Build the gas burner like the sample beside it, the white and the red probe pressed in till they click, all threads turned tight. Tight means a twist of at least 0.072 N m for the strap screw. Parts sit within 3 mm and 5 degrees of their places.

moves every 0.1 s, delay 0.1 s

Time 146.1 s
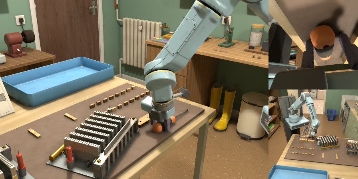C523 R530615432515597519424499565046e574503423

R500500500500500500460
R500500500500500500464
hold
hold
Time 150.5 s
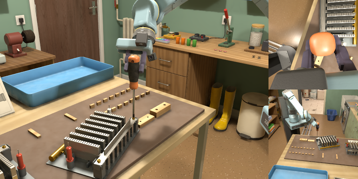C523 R507565428486576436402499519032e588494470

R501504502524500494500
R501504503524500494500
R501503502525500493500
R501503502525501493500
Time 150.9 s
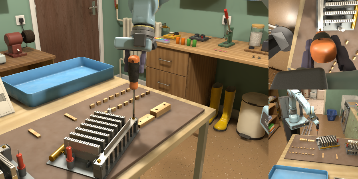C523 R507565429492594467402499519032e587490455

R501503503524501494500
R501502503523500495490
R500502501515500496500
hold
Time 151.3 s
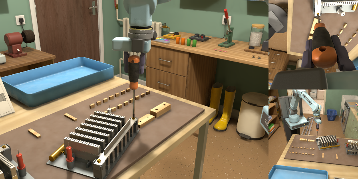C523 R507566430499600500402499520032e585490441

hold
R501502502501502499500
R500503500501513499500
R499504498500527499500
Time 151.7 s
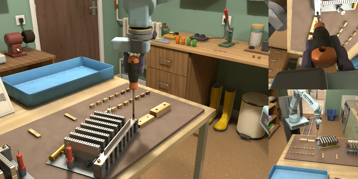C523 R507566429499600501403499523031e585491440

R497504496499540498500
R496504495500551498500
R495505495500555499500
R494505496500556499500
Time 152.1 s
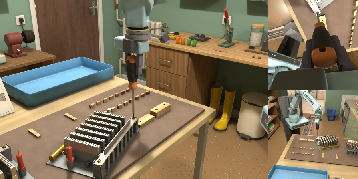C523 R506566428499600499436500577031e584491435

R493504497500556499500
R492504498500555499500
R492504501499556500500
R492504502499556500500
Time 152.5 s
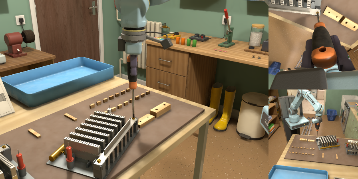C523 R503566427499600500515501599031e582493429

R493504503500556500500
R494504504500557500500
R495504506499556501500
R496504507499556501500
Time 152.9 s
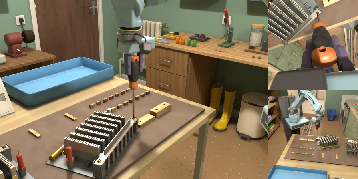C523 R500566428498600500584501555031e580496423

R497504507500557501500e497508483
R498504508500557501500e497508482
R500504508500555501500
R502504507501555501500
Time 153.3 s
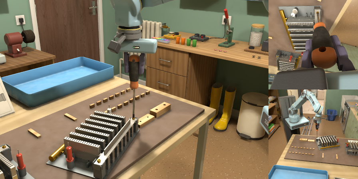C523 R500566432499600500596501474031e579499416

R504504506501556501500
R505504506501556501500
R505504505501555501500
R505504503501553501500
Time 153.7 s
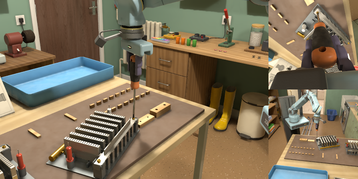C523 R502566434499600500544500410031e579502410

R503503502502532501500
R500503501502511501500
R499503502
hold
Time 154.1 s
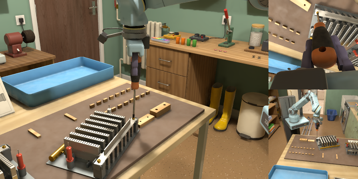C523 R503566434499600500507500400031e579504405

R499503501501500500500
R497500500501497499500
R495497498501490497500
R494497497500473498500
R494499496500456499500
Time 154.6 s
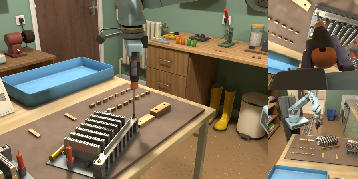C523 R502566434502600501514501401031e578505407

R495499496500449500500
R495499494500447500500
R497500493499447500500
R498500493499447500500
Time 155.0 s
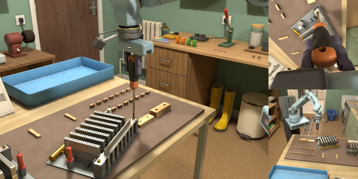C523 R500565432501600503577501436031e578502412

R500500494500447500500
R501500493500448500500
R503500493500448500500
R504500494500447500500
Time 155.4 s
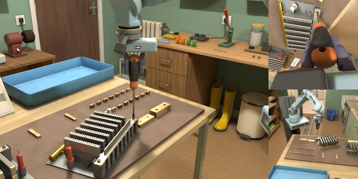C523 R500565429499600503599501512031e580498418

R506500495500446500500
R506499496500448500500
R507500497500448500500
R507500499500448500500
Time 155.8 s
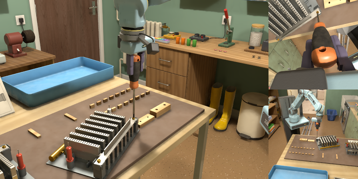C523 R502565427497600501559501581031e582494424

R507500500500446500500
R507499501500447500500
R507500503500447500500
R506500505500447500500
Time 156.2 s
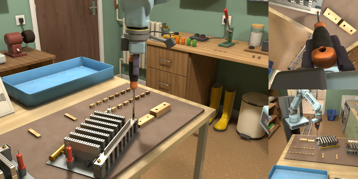C523 R505565427496600499483500599031e585491431

R505500506500448500500e502498514
R504500505500449500500e501499513
R502500506500449500500e499500515
R501500507499449500500e498502516
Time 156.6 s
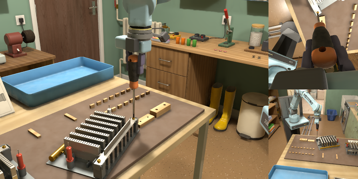C523 R507565429498600498417499556031e585490438

R500500507499448500500
R499500506500450500500
R498502504500468500500
R499505501499491500500
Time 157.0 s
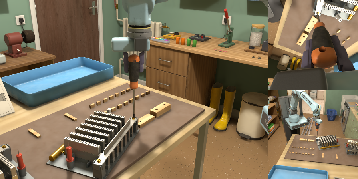C523 R507565432500600498401499483031e584491444

R501505497499516500500
R502505494500538500500
R501505492500549499500
R500505492499552499500
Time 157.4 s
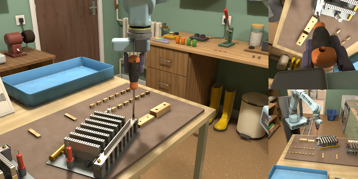C523 R507566431499600497400499501031e584491443

R498505492499552499500
R497505492500554499500
R496505493500555499500
R495505495499554500500
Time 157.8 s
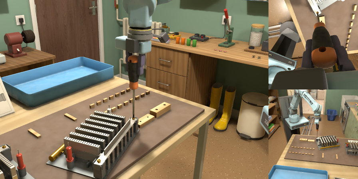C523 R507566428497600498430499571031e585490436

R494505496499555500500
R493505496500555499500
R492505498500555499500
R492505500499554499500
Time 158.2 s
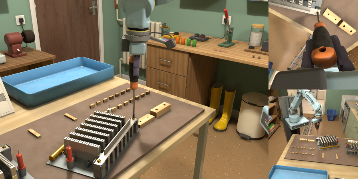C523 R504566426496600500503500600031e584492428

R493505502499555500500
R493505503500556500500
R494505504500555500500
R495505505499555499500
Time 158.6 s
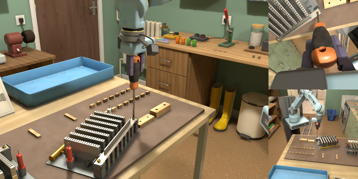C523 R501566427497600502575501567031e582495421

R497505506499556500500
R498505506500555500500
R499505506500555499500
R500504507500555499500
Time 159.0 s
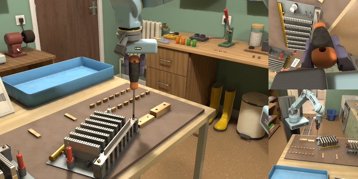C523 R500566430499600503600501492031e579499416

R502504507500556500500
R504504506500555500500
R505504505500554500500
R506504503500554500500e498510481
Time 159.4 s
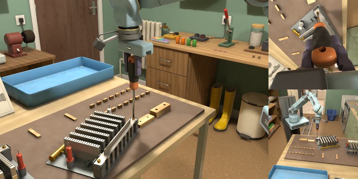C523 R500566433501600502562500421031e578503411

R505504502500542500500
R502504500500521500500
hold
hold
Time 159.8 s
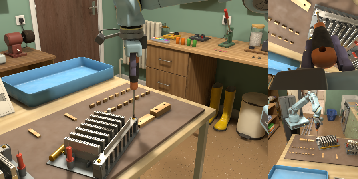C523 R502566434502600500509500400031e577506406

R499500499500498500500
R499497498500492500500
R497497497500474500500
R495498496499456500500
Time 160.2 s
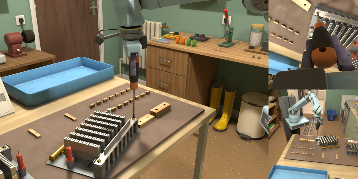C523 R502566434502600501514500401031e577505406

R494499496499449500500
R496499495500448500500
R497499493500446500500
R498500493500446500500
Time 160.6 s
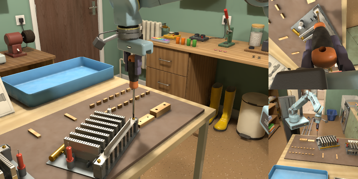C523 R500565432501600502576501435031e578502412

R500500493500447500500
R502500492500447500500
R503500493500446500500
R504500494500446500500
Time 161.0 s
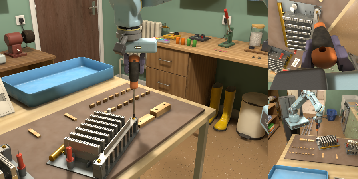C523 R500565429499600503599501511031e580498417

R505500495500447500500
R506500496500447500500
R507500498500447499500
R507499499500446500500
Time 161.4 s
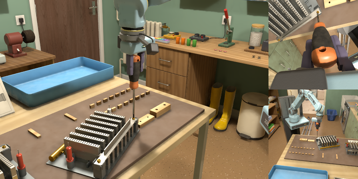C523 R502565427497600502560501580031e582494423

R507500500500447500500
R507500501500448500500
R506500503500448500500
R506500504499447500500
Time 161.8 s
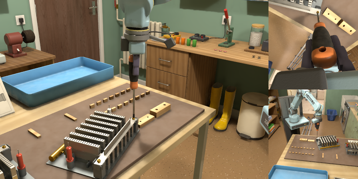C523 R505565427497600500483500598031e584491430

R505500505499447500500
R504499506500450500500
R503500506500450500500
R501500507499450500500
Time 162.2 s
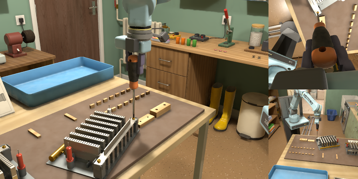C523 R507565429498600498417500556031e585490438

R499500507499449500500
R498501506499449500500
R499503504500467501500
R500505501500491500500
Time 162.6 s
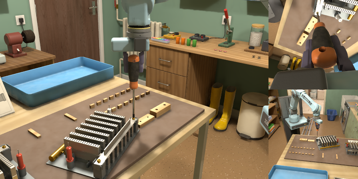C523 R507565432500600497401500483031e584491445

R501505497499517500500e500499492
R501506494499538499500
R501505492500549499500
R500505492500551499500
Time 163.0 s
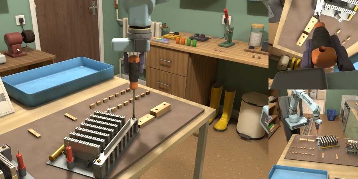C523 R507566431499600497400499501031e584491443

R499505492499553500500
R497505493499554500500
R495505493500554499500
R494505494500554499500
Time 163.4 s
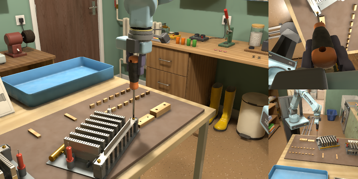C523 R507566428496600498430499571031e586490436

R494505496499555499500
R493505497499554500500
R492505498500554499500
R492505499500555499500
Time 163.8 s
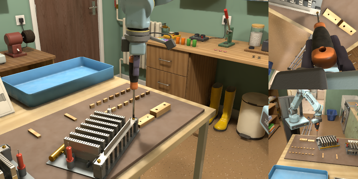C523 R504566427496600500503500600031e584492428

R493505502499555500500
R494505503499555500500
R494505504500554500500
R495505505500555499500
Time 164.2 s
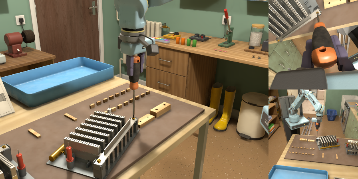C523 R501566427497600502575501566031e582495421

R496505506499555500500
R498505507499554500500
R499504506500555500500
R501504506500554500500
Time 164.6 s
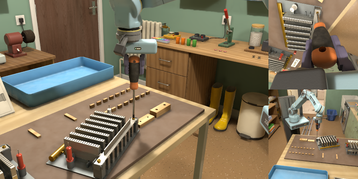C523 R500566430499600503600501491031e579500416

R502504506500555500500
R503504506500556500500
R504504504500554500500
R506504504500555500500e498511482
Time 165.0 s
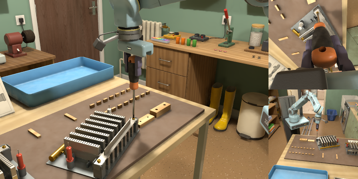C523 R500566433502600502562500421031e578503411

R505504502500543500500
R502504500500521500500
hold
hold
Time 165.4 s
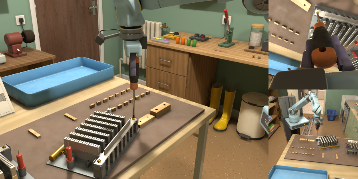C523 R502566434502600500509500400031e577506406

R499500499500498500500
R498497498500492500500
R497497497500474500500
R495498496499456500500
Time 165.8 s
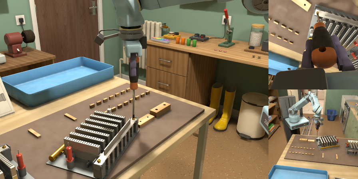C523 R502566434502600501514500401031e577506406

R495499496499448500500
R496499495500448500500
R497499493500447500500
R498500493500447500500
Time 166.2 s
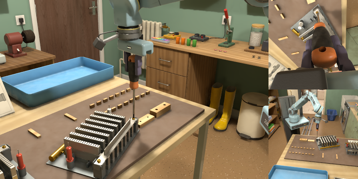C523 R500566432501600502576501436031e578502412

R500500493500446500500
R501500493500447500500
R503500493500448500500
R504500494500447500500
